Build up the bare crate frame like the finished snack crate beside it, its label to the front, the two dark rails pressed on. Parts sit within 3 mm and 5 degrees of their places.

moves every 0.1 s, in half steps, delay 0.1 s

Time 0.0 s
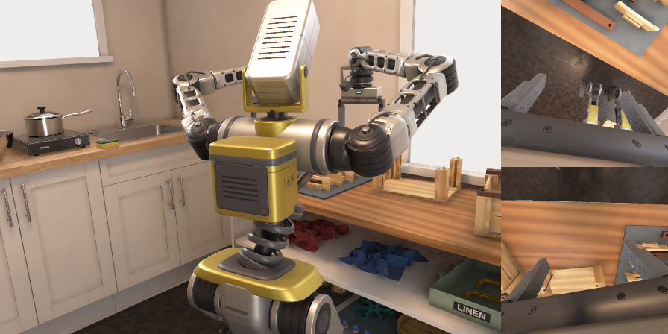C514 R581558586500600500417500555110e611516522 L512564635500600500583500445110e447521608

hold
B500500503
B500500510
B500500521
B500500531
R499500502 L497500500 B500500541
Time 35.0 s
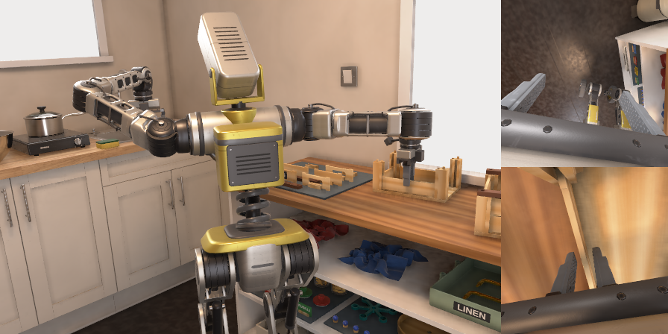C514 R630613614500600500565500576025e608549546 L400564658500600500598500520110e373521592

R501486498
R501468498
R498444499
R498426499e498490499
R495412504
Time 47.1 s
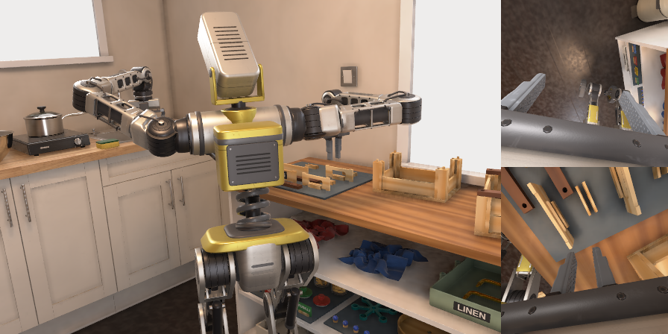C514 R566595645500600501586499551025e615547595 L400564658500600500598500520110e373521592

R443542519500474500500
R466540512500480500500
R484530505502488501500
R496516502
hold
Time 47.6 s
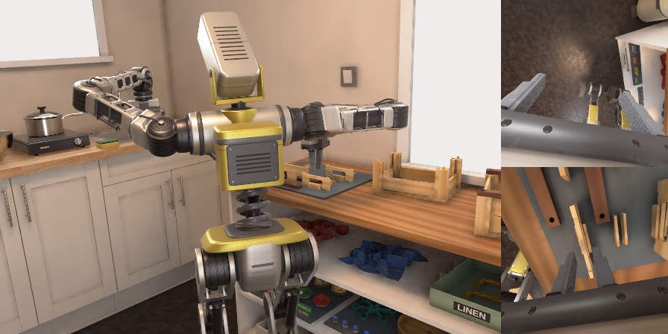C514 R555605648500600500575500566025e613551606 L400564658500600500598500520110e373521592

R500500500500500500500
hold
hold
R500510500
R499522502
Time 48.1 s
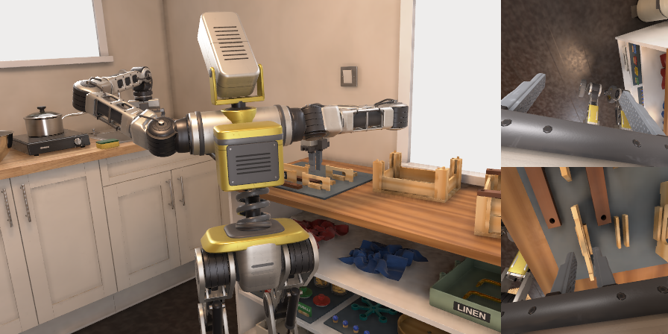C514 R555606648500600500575500567025e613552605 L400564658500600500598500520110e373521592

R497532500
R500534500
R500528500500498500500
R500520500
R500510500500500500500
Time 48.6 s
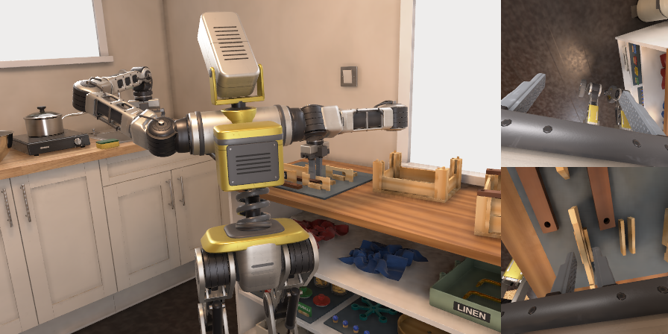C514 R554613648500600500574500567025e613553606 L400564658500600500598500520110e373521592

hold
hold
R500500500500500500475
hold
hold
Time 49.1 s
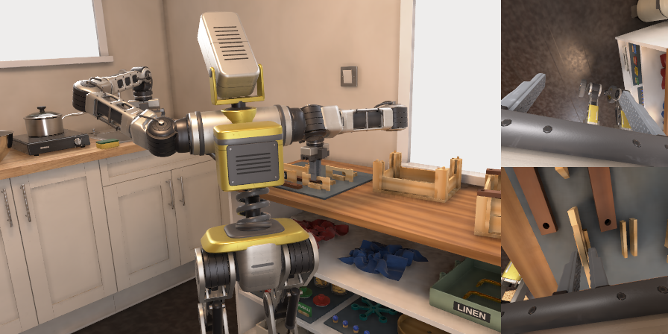C514 R555614648500600500574500567006e613553606 L400564658500600500598500520110e373521592

hold
R500496500
R500482500
R500462500
R500440500
R503426500500502500500
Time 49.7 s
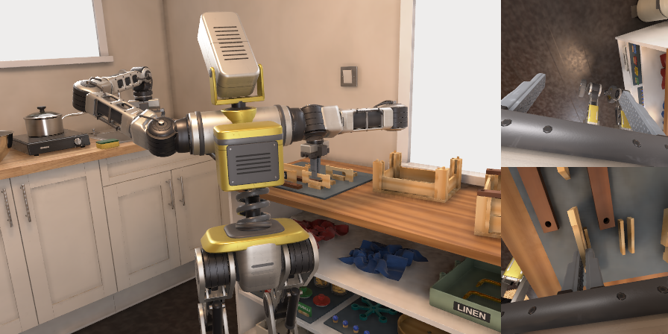C514 R555610648500600500574500567006e613552606 L400564658500600500598500520110e373521592

R518432499500516500500
R536448499500528500500
R550462500498536499500
R556470499500536500500
R558474499500536500500
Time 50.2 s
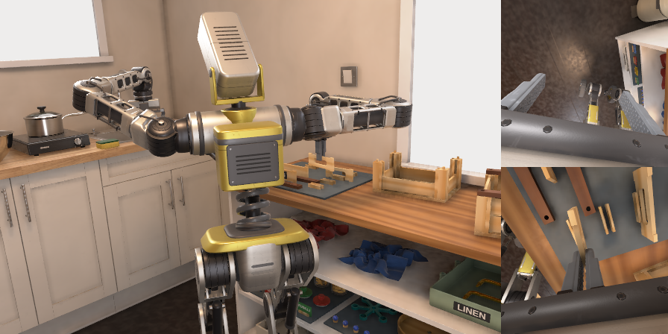C514 R563594648500600500587500550006e615547598 L400564658500600500598500520110e373521592

R560476500500538500500
R560478500500538500500
R560478500500536500500e505492461
R561480499500536497500e504496465
R561482499498536499500e502496471
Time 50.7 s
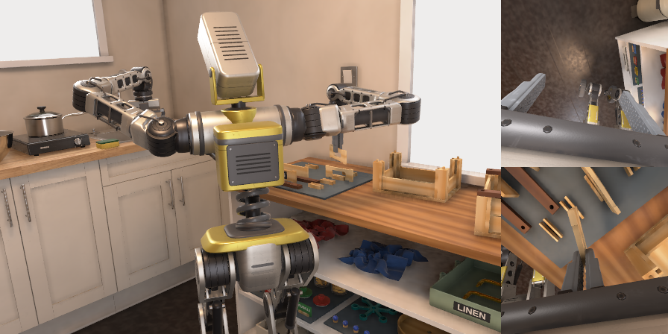C514 R579587648500600500598500518006e616544587 L400564658500600500598500520110e373521592

R563484500500536500500
R562484502500536500500
R563484500501536498500
R563486500500536497500
R563488500500538500500
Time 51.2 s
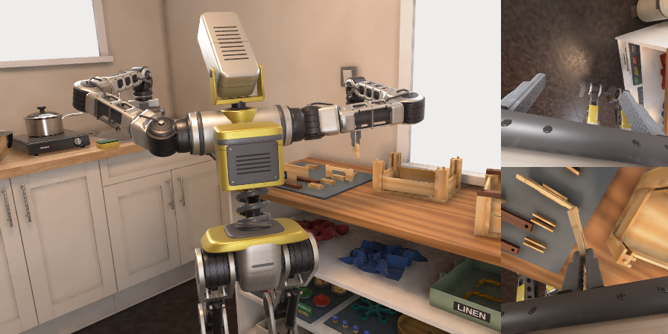C514 R595583648500600500599500484006e616542580 L400564658500600500598500520110e373521592

R563490500500538500500
R564492498500536500500
R564496498498536499500
R563502500501536498500
R557508501501534498500e500502497
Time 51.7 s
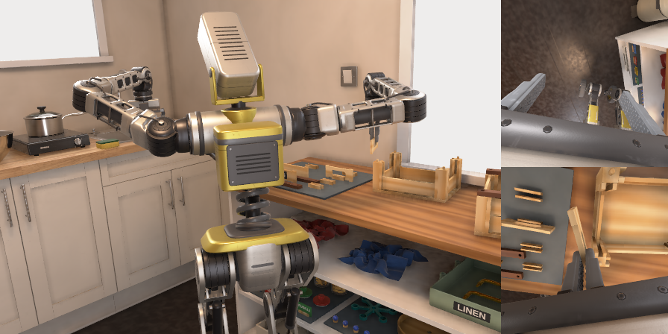C514 R611581648499600500589500455006e616541578 L400564658500600500598500520110e373521592

R543516500500528500500e501506498
R527522501500522500500
R513516500
R503506500500504500500
hold
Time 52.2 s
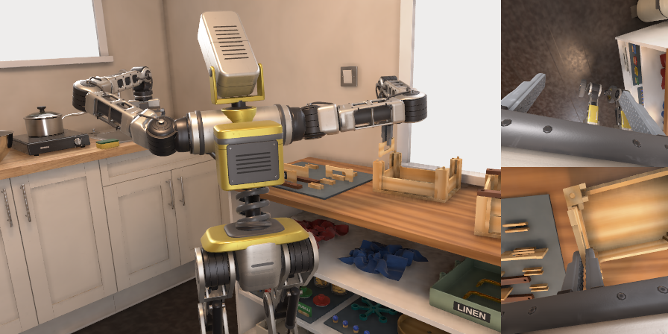C514 R621585648500600500576500435006e616541577 L400564658500600500598500520110e373521592

hold
R499510502501500498500
R499522502
R499524502
R500520500
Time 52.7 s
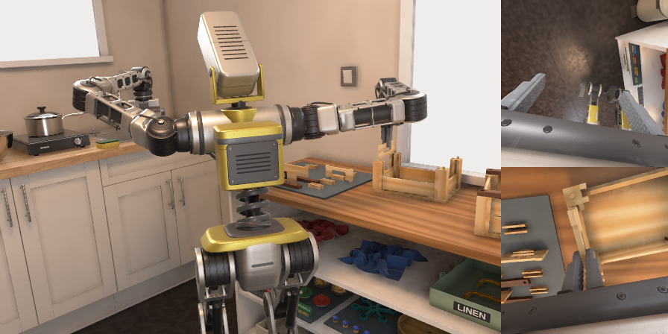C514 R621588648500600501576500435006e616541576 L400564658500600500598500520110e373521592

R498528499
R498542499
R500548500
R500544500
R500532500
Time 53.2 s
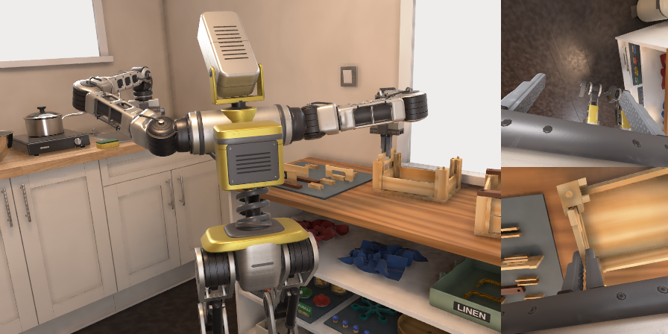C514 R621596648500600501576500435006e616540576 L400564658500600500598500520110e373521592

R500520500
R500510500
hold
hold
R500500500
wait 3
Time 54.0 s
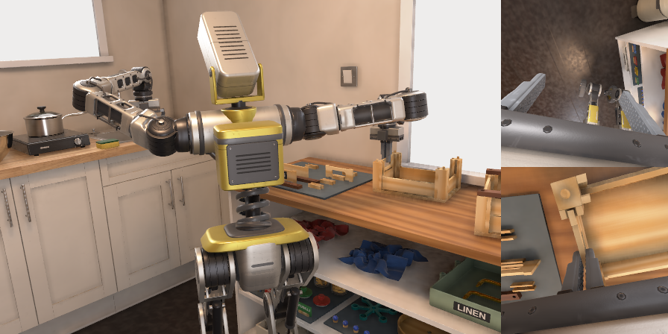C514 R621600648500600501576500435006e616540576 L400564658500600500598500520110e373521592

R502502501500500500519
hold
hold
hold
R500492500
R500478500
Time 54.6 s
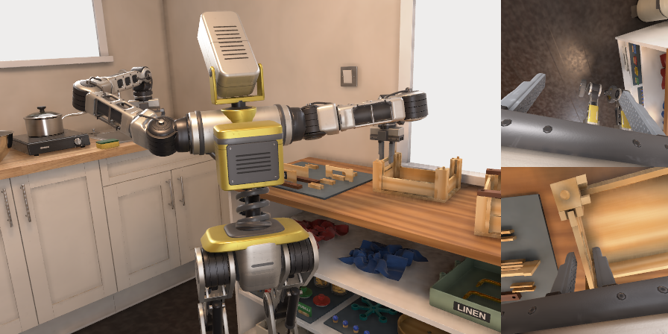C514 R621601648500600501576500435025e616540576 L400564658500600500598500520110e373521592

R494462501500498500500
R484448505500492500500
R465446513500482500500
R438464526498472499500
R417484533498466499500
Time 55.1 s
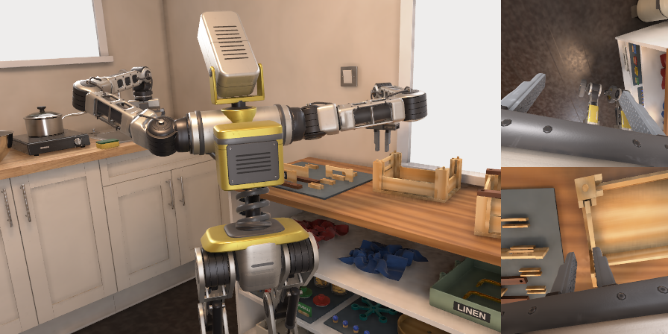C514 R615589650500600501582500442025e616540577 L400564658500600500598500520110e373521592

R409498534500464500500
R409502534500464500500
R411506535500464500500
R411508535499464502500
R409510534499462502500
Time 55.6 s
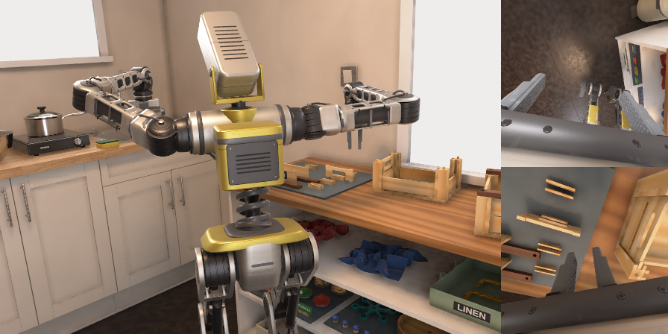C514 R589589660501600500597499476025e616546594 L400564658500600500598500520110e373521592

R409512534500462500500
R411514535500464500500
R412514534500464500500
R412514534502464501500e469520574
R409516534500464503500e463518572
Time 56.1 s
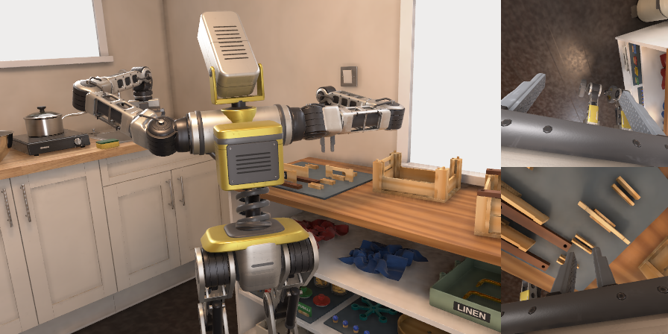C514 R567592668501600500600499507025e611552611 L400564658500600500598500520110e373521592

R411516535500464500500
R412520534500464500500
R412520534500464500500
R412522534500464500500
R412524534500464500500
